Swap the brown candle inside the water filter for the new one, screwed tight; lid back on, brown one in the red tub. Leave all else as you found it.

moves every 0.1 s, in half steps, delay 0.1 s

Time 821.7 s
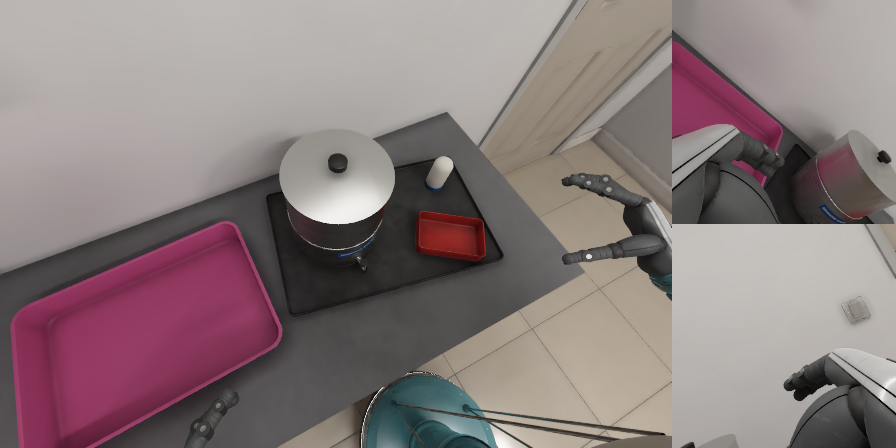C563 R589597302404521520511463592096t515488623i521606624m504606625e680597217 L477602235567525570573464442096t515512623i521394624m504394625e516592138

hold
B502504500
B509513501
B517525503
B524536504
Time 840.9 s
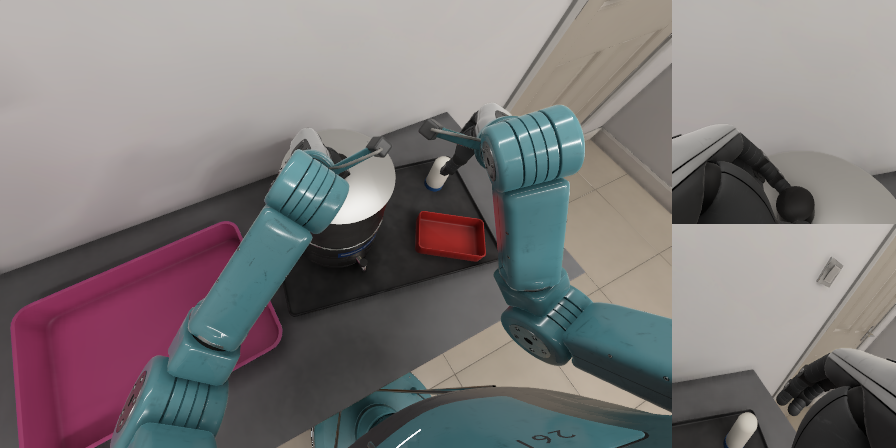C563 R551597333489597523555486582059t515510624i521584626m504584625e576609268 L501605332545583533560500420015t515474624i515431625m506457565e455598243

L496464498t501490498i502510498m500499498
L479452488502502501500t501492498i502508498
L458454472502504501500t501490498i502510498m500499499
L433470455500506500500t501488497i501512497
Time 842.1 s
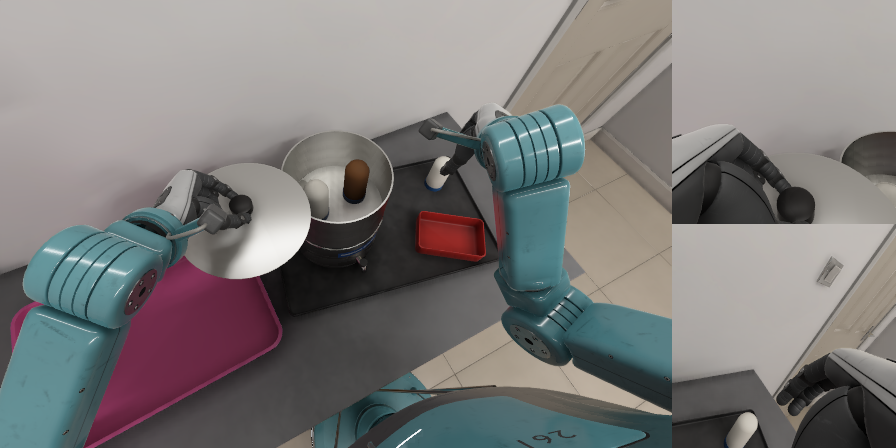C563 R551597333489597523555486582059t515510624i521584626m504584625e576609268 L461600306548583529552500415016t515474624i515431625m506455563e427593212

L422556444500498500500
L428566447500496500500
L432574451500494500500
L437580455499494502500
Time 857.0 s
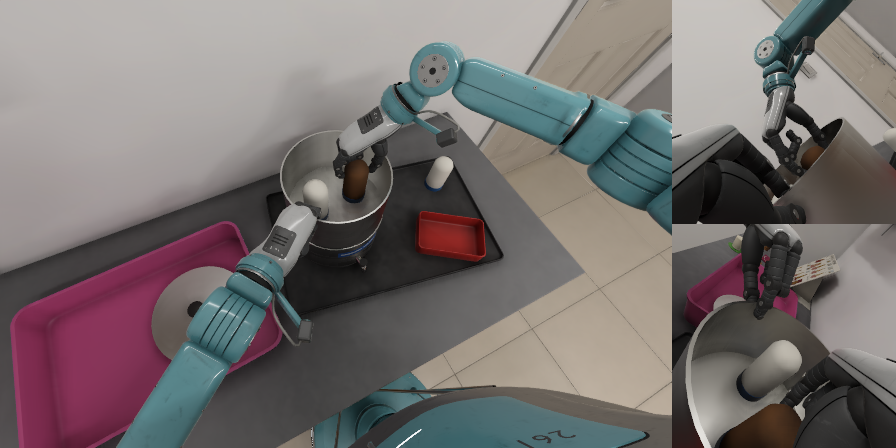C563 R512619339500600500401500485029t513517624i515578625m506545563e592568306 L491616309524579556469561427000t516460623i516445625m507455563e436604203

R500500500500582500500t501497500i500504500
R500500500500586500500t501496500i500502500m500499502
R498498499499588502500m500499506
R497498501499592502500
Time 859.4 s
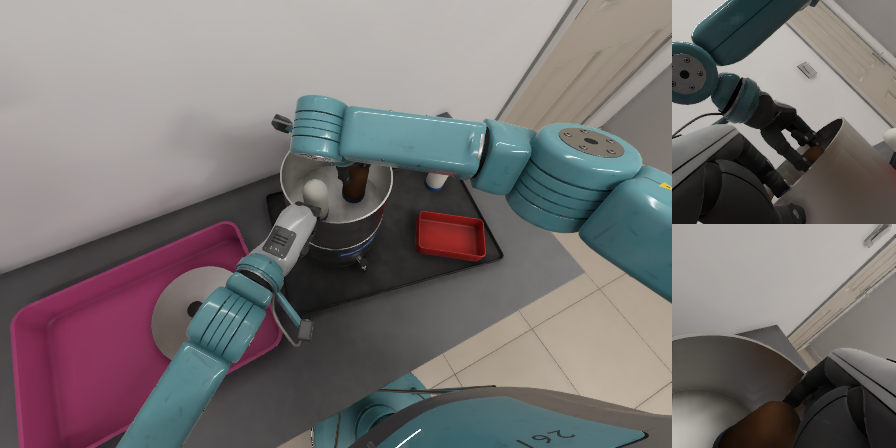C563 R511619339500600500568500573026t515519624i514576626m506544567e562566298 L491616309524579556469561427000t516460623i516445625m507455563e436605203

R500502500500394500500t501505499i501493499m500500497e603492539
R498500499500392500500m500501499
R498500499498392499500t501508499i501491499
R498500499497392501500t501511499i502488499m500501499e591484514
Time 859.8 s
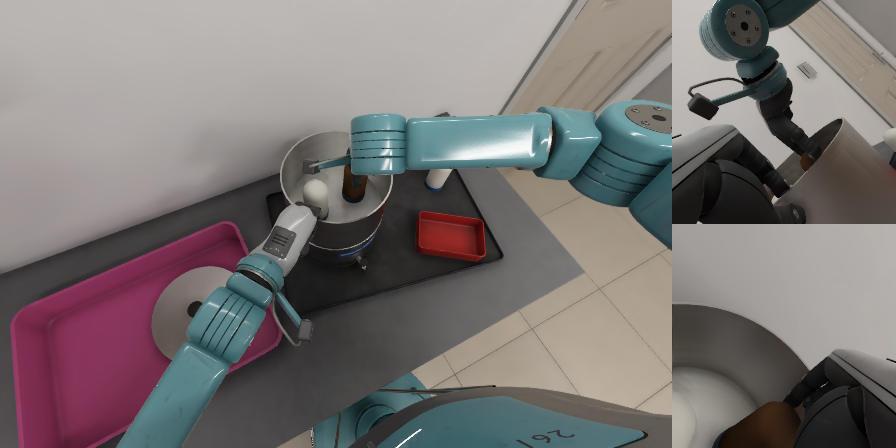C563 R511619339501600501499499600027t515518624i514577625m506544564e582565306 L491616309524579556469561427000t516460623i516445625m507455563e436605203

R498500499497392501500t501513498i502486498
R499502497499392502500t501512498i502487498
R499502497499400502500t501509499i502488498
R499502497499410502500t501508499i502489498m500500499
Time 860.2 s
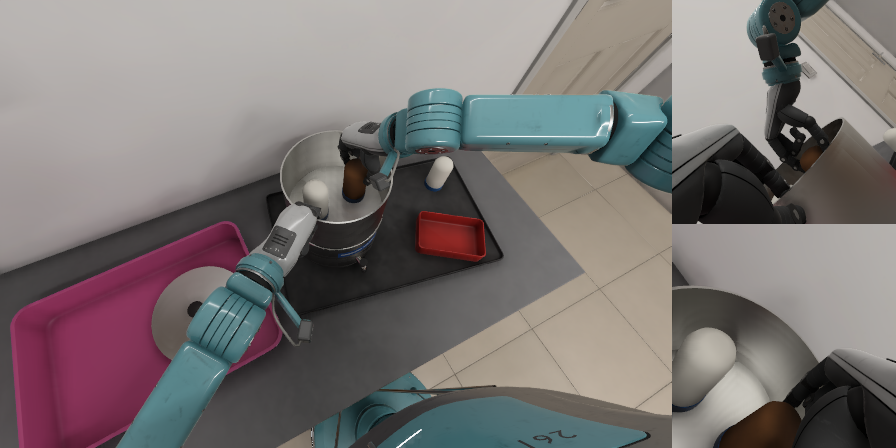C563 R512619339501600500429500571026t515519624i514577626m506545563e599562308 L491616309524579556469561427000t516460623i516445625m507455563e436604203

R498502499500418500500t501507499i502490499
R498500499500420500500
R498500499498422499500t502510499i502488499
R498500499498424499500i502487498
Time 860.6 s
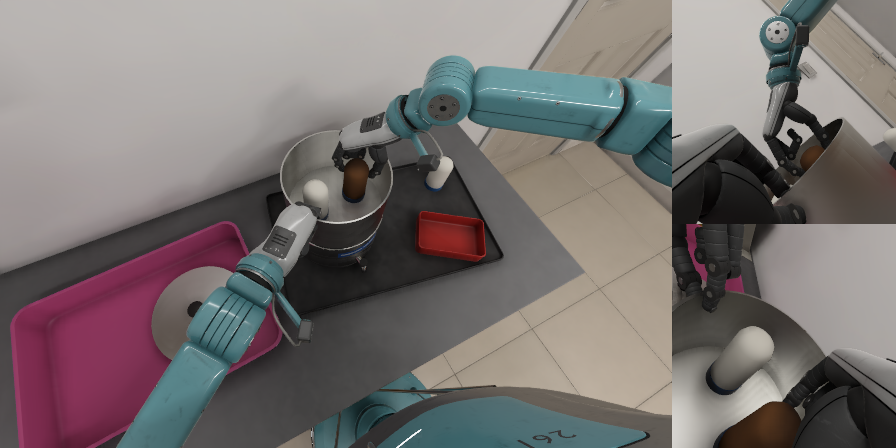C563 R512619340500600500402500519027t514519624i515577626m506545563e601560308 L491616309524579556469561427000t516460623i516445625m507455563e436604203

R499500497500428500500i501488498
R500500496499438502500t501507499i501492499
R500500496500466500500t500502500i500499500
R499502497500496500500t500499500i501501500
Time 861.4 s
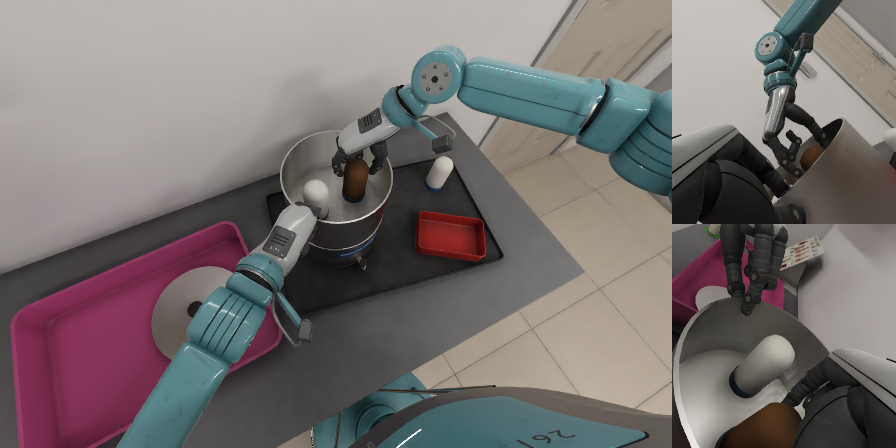C563 R511619339501600500400501499031t514516625i515579625m506545563e595562308 L491616309524579556469561427000t516460623i516445625m507455563e436604203

R500498500499576502500t500497500i500502500m500499506
R500498500499578502500
R498500499499578502500t501499500m500500506
R497498501500586500500m500500506
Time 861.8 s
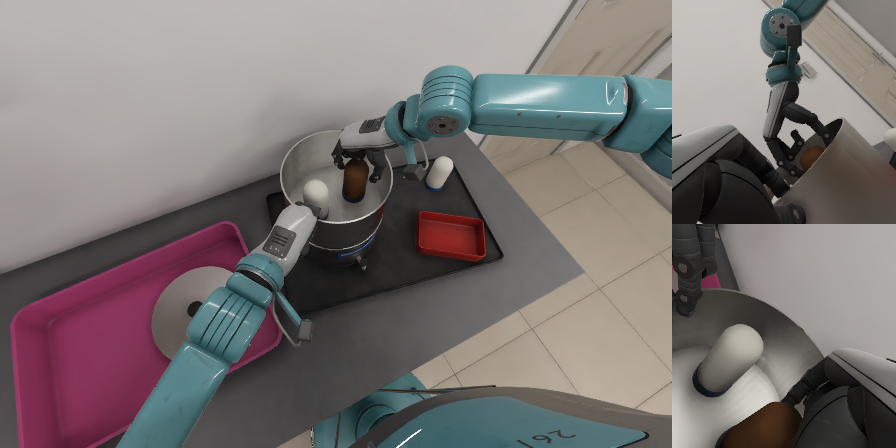C563 R511619339501600500414501551035t514513625i515581625m506544568e601558308 L491616309524579556469561427000t516460623i516445625m507455563e436604203

R499500502500598500500
R499498502502606501500
R499498502502608501500
R499498502500610500500
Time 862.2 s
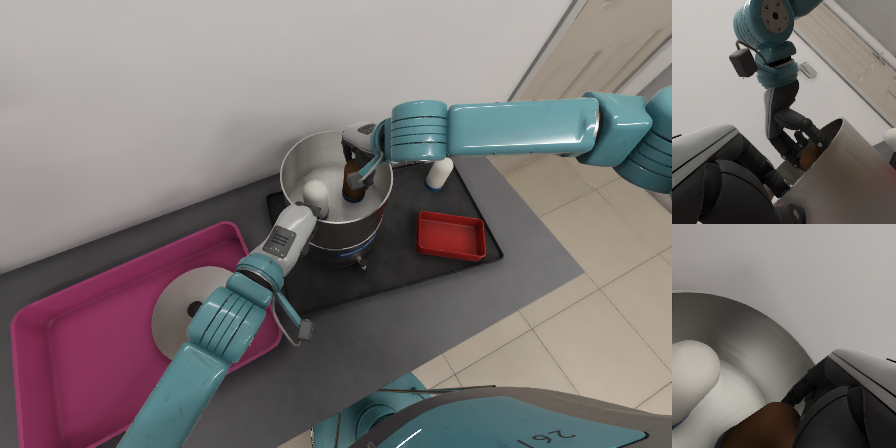C563 R511619339500600500467500595035t515512625i515581625m506544574e594561308 L491616309524579556469561427000t516460623i516445625m507455563e436604203

R500500500500610500500e401512480
R500500500501608498500
R500500500499608497500t500501500m500500501
R500504496498598499500t500505500i501495500e398486464
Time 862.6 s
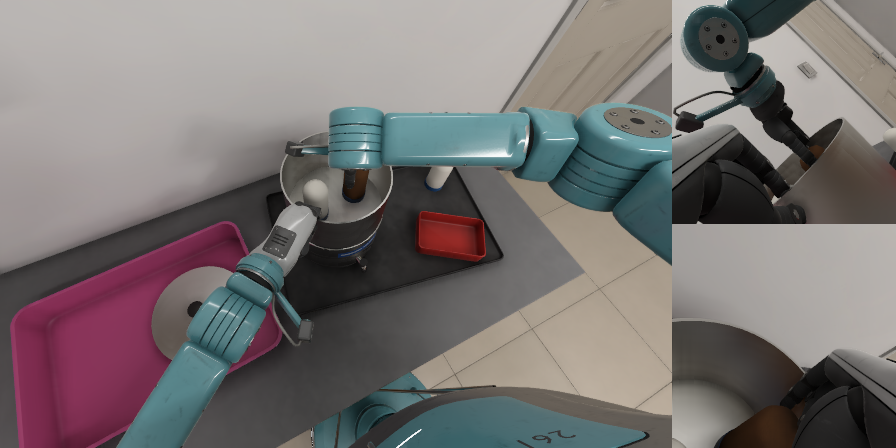C563 R511618340499600500544500590035t515512625i515581625m506544574e575564304 L491616309524579556469561427000t516460623i516445625m507455563e436604203

R500502496501580498500
R502498501501552498500t500504500i500495500
R501500498500524500500t500501500i500498500
R501500498500506500500t501512498i501486498m500500498
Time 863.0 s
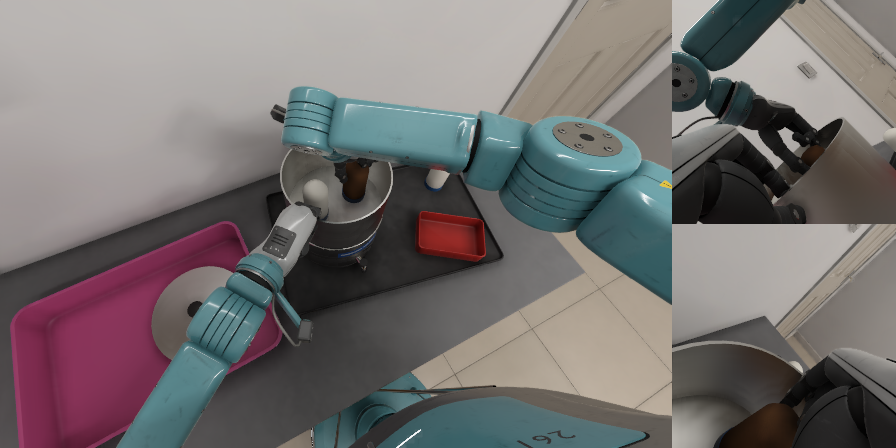C563 R511619339500600500582500558029t515516625i515577626m506544574e558562297 L491616309524579556469561427000t516460623i516445625m507455563e437604203

Rt502524494i503476494m500500497
Rt502528493i503472492m500500497
R500500500500494500500t501521495i502479495m500500497 Li503518492
R499500502500470500500t501517496i502482496m500500497e532496521
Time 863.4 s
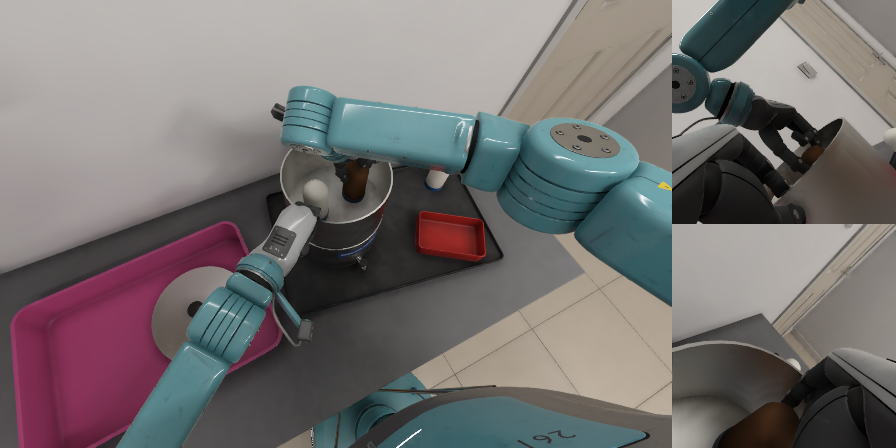C563 R511619339500600500582500557026t516519624i515575625m506544571e557562296 L491616309524579556469561427000t516460623i516445625m507455563e436604203

R499502502500444500500t500514497i502485497m500500497
R500502500500418500500t500511498i501488498m500500497
R500500500499400502500t501509499i501490499m500500497e598488541
R500500500497394501500i501491499m500500497
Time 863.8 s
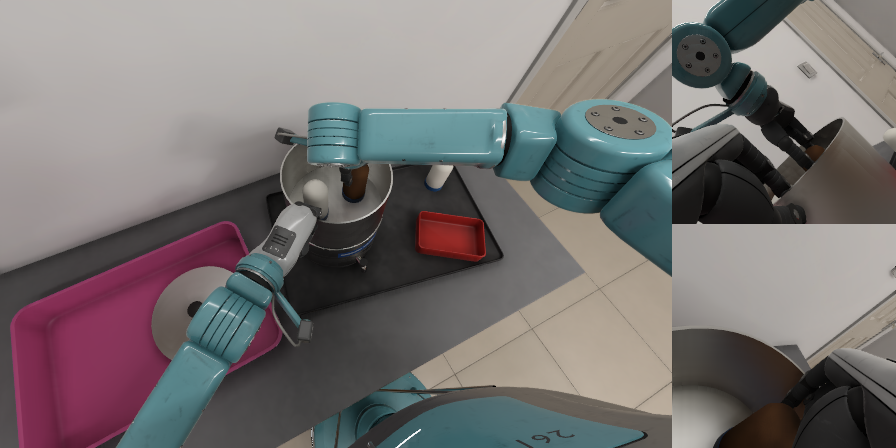C563 R511619339500600501548499588027t515518624i515576625m506544568e568562302 L491616309524579556469561427000t516460623i517445625m507455563e436605203

R500502500498392499500t501508499m500500497
R498502499500392500500m500500497e593484519
R500502500499392502500m500501498
R500502500497392501500t500509499
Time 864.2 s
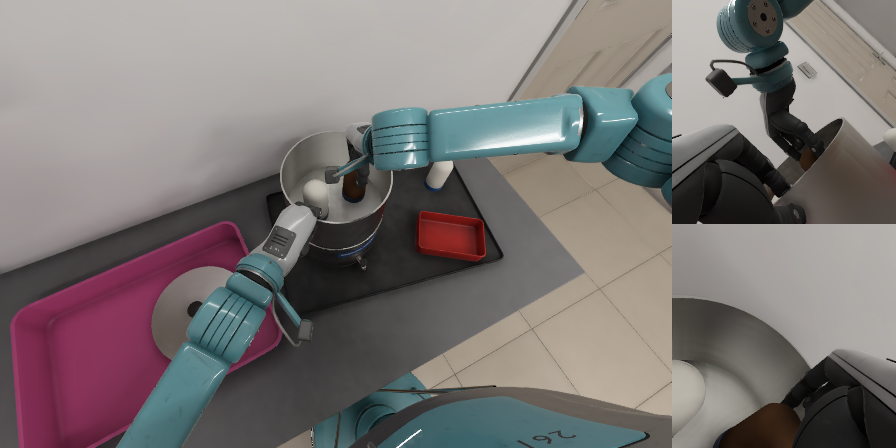C563 R511619339501600500472500596027t515518624i515576625m506544564e588558308 L491616309524579556469561427000t516460623i517445625m507455563e436604203

R501502498498396499500m500501499e554478503
R501502498500408500500
R500502500499420502500
R500502500497428501500i501489498
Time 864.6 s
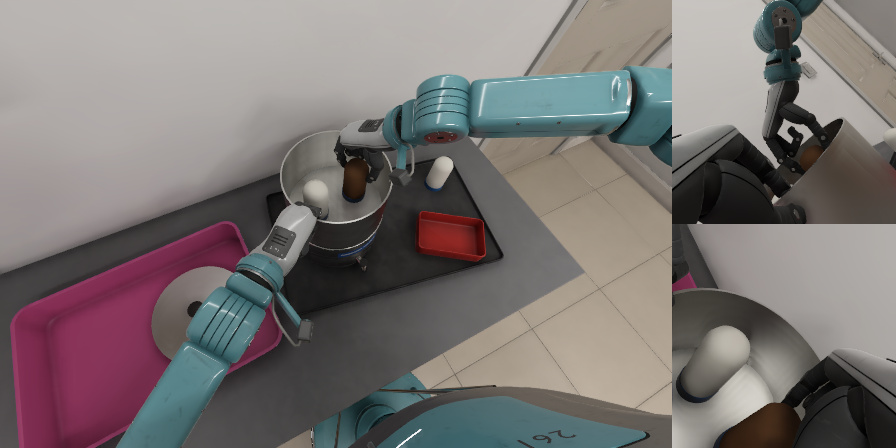C563 R511618339501600501416500554027t515518624i515576625m506545563e600554309 L491616309524579556469561427000t516460623i517445625m507455563e436604203

R499502502498428499500
R499502502500428500500
R500500500500428500500t501510498
R501500498500430500500t500512498i502489498
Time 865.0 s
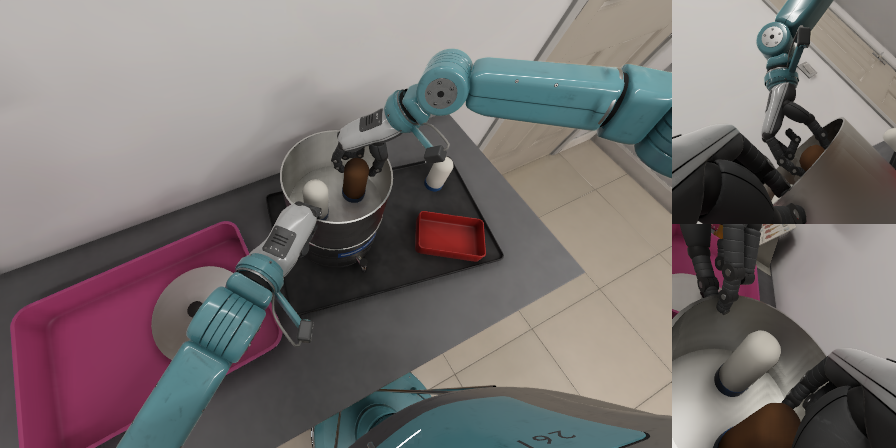C563 R511618340500600500400500506028t515518624i515575625m506545563e599557309 L491616309524579556469561427000t516460623i517445625m507455563e436604203

R498500499500438500500t500508499i501492499
R498500499500464500500t500502500i500497500
R500500500500494500500t500499500i499500500
R500502500502528501500t500499500i500502500
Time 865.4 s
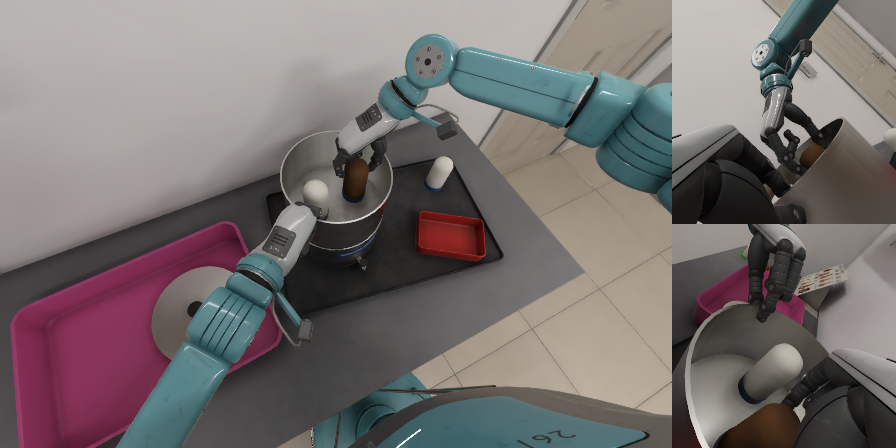C563 R511618339500600500404500472029t515517624i515576625m506545563e590561308 L491616309524579556469561427000t516460623i517445625m507455563e436604203

R500502500503552499500t500498500i500502500
R502500501500566500500t500498500i500503500
R500498500500572500500t500497500i500503500m500500501e537464506
R501500498499574502500m500499504
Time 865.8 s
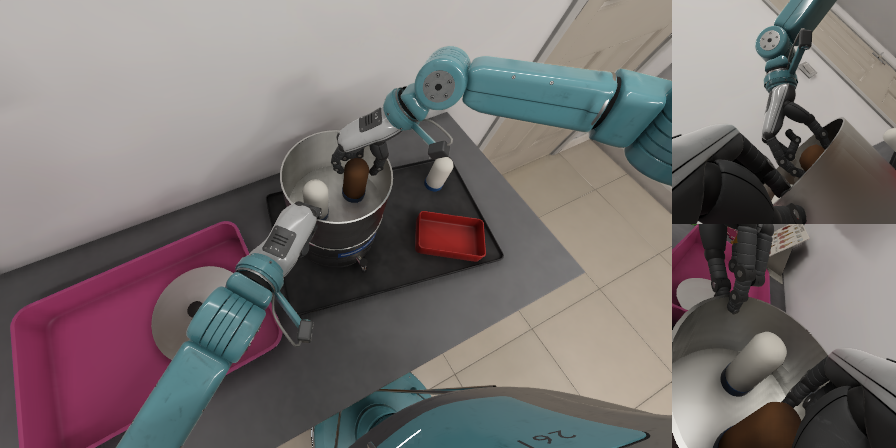C563 R511619340501600500401501510032t515514624i515579625m506545563e597559308 L491616309524579556469561427000t516460623i517445625m507455563e436604203

R499500497499574502500m500498507e514478502
R500500500499576502500i500501500m500498507
R497498501500580500500m500500506
R497500501500592500500m500500504
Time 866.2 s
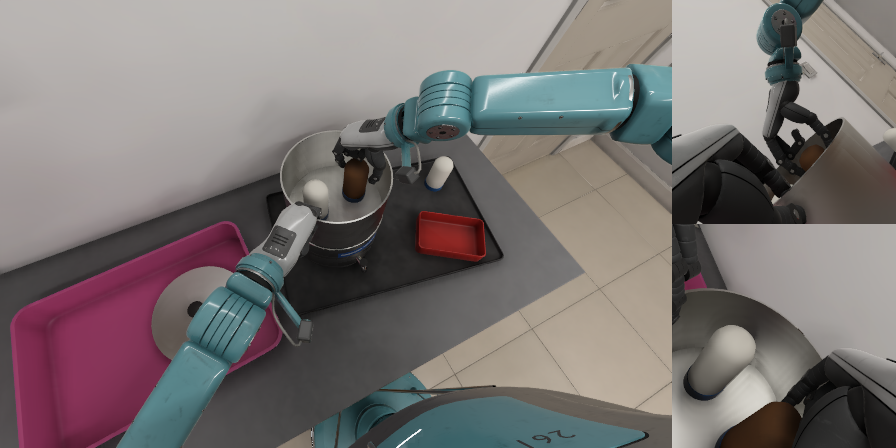C563 R511619339501600500420501560034t515513624i515580625m506543570e601554309 L491616309524579556469561427000t516460623i517445625m507455563e436605203

R499500502500604500500m500500503
R499498502502610501500m500500502
R499500502502610501500e414512491
R500500500500608500500
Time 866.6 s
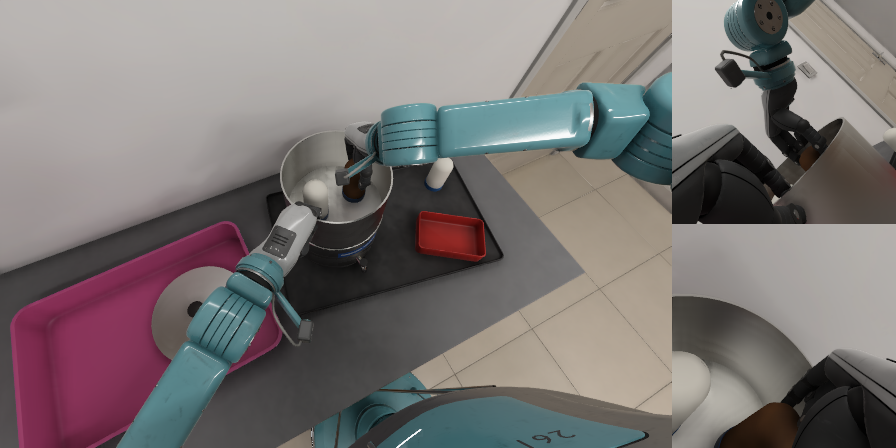C563 R511619339500600500481500598034t515513624i515581625m506543574e591558308 L491616309524579556469561427000t516460623i517445625m507455563e436605203

R500500500501608498500
R501500498499610497500
R499500497498602499500t500505500i500495500
R501502498500586500500e411502459
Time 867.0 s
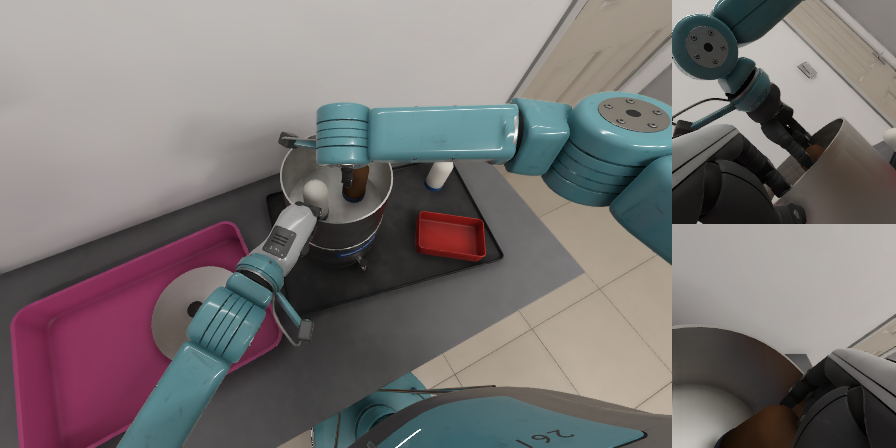C563 R511618340500600500556500583034t515513624i515580625m506544574e571561304 L491616309524579556469561427000t516460623i517445625m507455563e436605203

R501502498501562498500t500505500i501495500
R501500498501532498500t500501500i501498500
Rt501511498i501489498m500500499
Rt502522495i502478495m500500497
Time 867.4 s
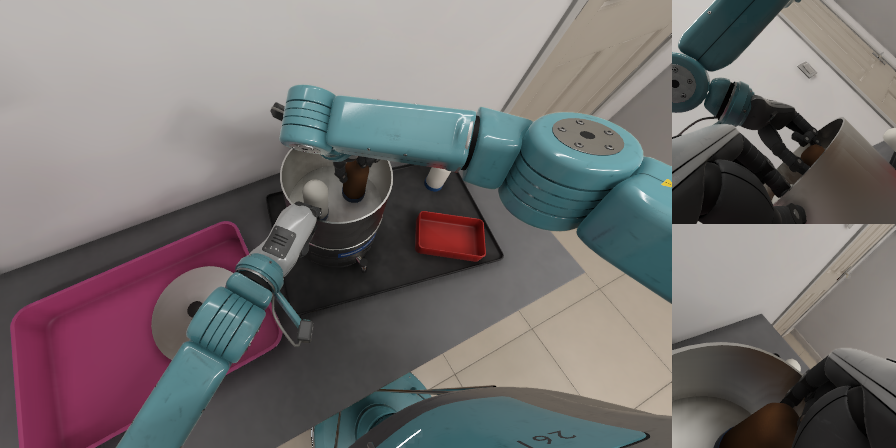C563 R511618339500600500582500557028t515517624i516577625m506544574e557561296 L491616309524579556469561427000t516460623i517445625m507455563e437604203

Rt502526493i503473493
R500500500500498500500t501521495i502478495m500500497
R500500500500478500500t501520496m500500497
R500502500500452500500t501517497i502481497m500500497
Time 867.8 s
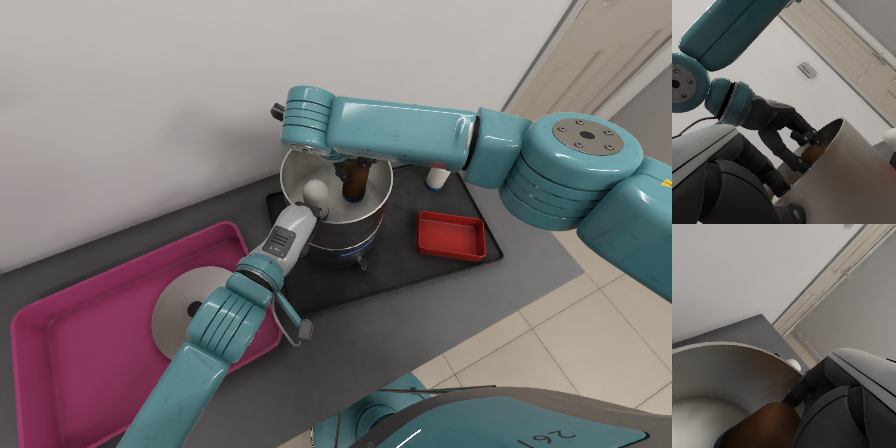C563 R511619339500600500581500559025t515519624i515575625m506544570e557561296 L491616309524579556469561427000t516460623i517445625m507455563e436604203

R500502500500424500500t500514498i502484498m500500497
R500502500500404500500t500512498i502486498m500500497e594488544
R500502500498394499500t500510498i501489498m500500497
R500502500497392501500t500507499i501492499m500500497
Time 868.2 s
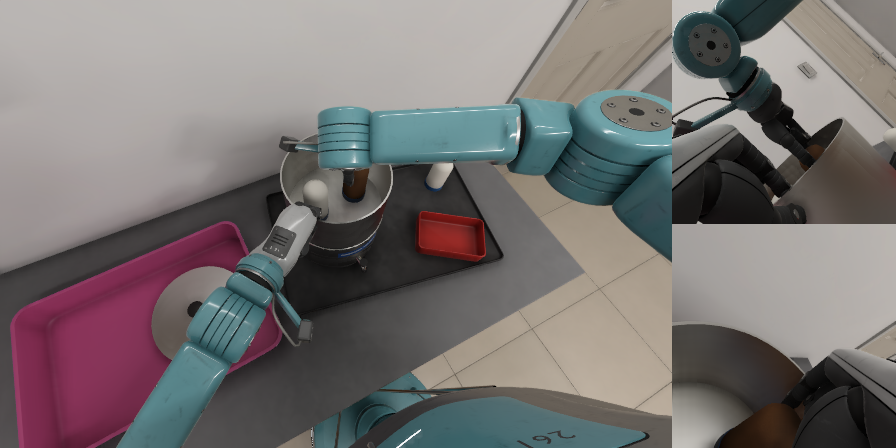C563 R511618339500600501536499593026t515518624i515575625m506544566e571560304 L491616309524579556469561427000t516460623i517445625m507455563e436604203

R500502500497392501500t500506499i501494499e598482521
R501502498500390500500i501493499m500501498
R501502498500390500500t500508499i502492499
R500502500497392501500t500510499i502489499e563482503
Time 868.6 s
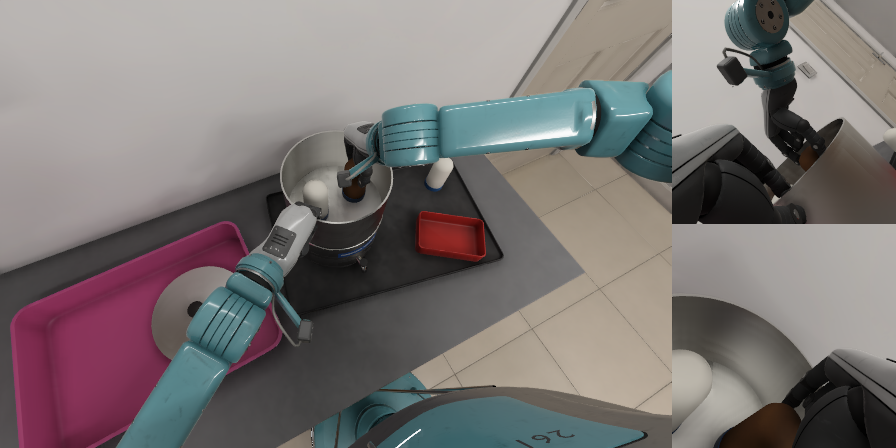C563 R511618339501600501459500591027t515518624i515576625m506544564e591557309 L491616309524579556469561427000t516460623i517445625m507455563e436605203

R500502500497402501500t500513499i502486498e539472502
R500502500499416502500t500512498 L500502500
R500502500500426500500t500511498i501487498
R501502503500428500500t501509498i501489498
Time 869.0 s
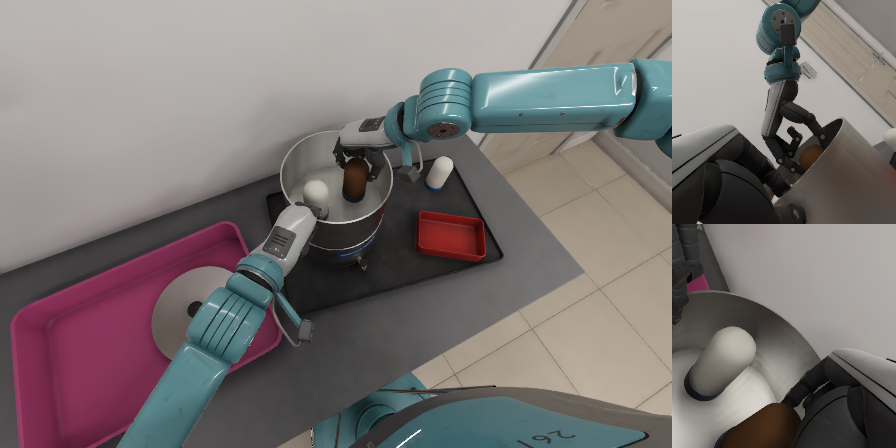C563 R511618339501600500411500547026t514519624i515576625m506545563e600552309 L491616309524579556469561427000t516460623i517445625m507455563e436605203

R499502502498428499500t501508499i501490499
R499502502498428499500t500508499i501491499
R500502500499430502500i501490499
R500502500499434502500i501491499
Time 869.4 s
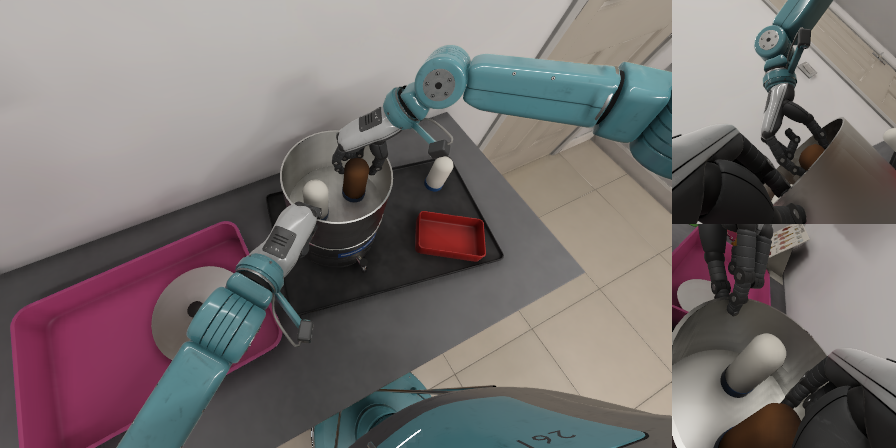C563 R511618339501600500400501497027t515518624i515575625m506545563e597557309 L491616309524579556469561427000t516460623i517445625m507455563e436605203

R500502500500454500500
Rt499508499i501492499
hold
R500502500t499507499i501493499
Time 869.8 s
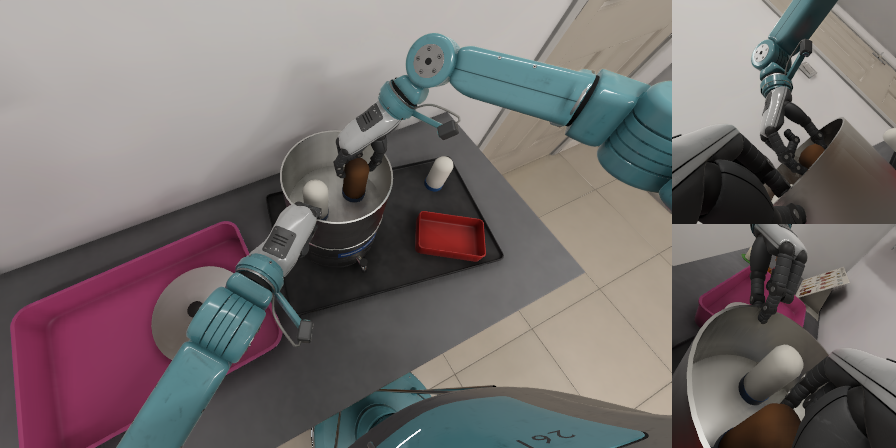C563 R511618339500600500404500471027t515518624i515575626m506545563e590560308 L491616309524579556469561427000t516460623i517445625m507455563e436605203

hold
R500500500
R500496500t500508499
R499494502t500509499i501492499
hold
